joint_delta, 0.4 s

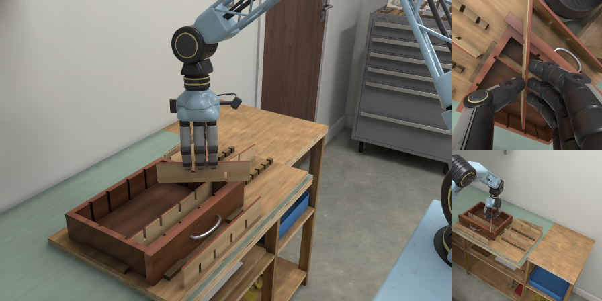R joints 34 37 38 102 -21 55 -115, 687 -46 171, -10 8 -99, -61 79 12, 0, tips 0 -14 176, 30 10 178, 0 10 178, -30 9 178. Torso joints 467. Base. Camera 60 725 700, 52 -72 -45, -81 -59 1

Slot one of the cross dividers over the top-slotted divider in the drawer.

R388509464465539486716499t500520490i500489495m500489495r500489495 B500500500
